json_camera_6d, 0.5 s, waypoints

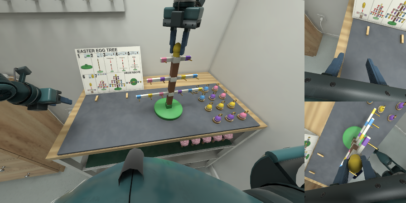R 95 -194 386, 1 72 69, 81 39 -43, 30. L -399 5 444, -8 20 98, 99 -9 10, 56. Base. Camera 1340, 0 -72 -70
{"right": {"position": [0.095, -0.194, 0.386], "rotation": [0.579, -0.568, 0.585, 0.815, 0.393, -0.426], "gripper": 0.030}, "left": {"position": [-0.399, 0.005, 0.444], "rotation": [-0.111, -0.976, 0.189, 0.991, -0.094, 0.098], "gripper": 0.056}, "base": [0.000, 0.000, 0.000]}

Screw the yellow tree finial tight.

{"right": {"position": [0.095, -0.194, 0.387], "rotation": [0.622, -0.545, 0.562, 0.783, 0.423, -0.456], "gripper": 0.000}, "left": {"position": [-0.399, 0.005, 0.445], "rotation": [-0.099, -0.978, 0.185, 0.992, -0.083, 0.093], "gripper": 0.056}, "base": [0.000, 0.000, 0.000]}
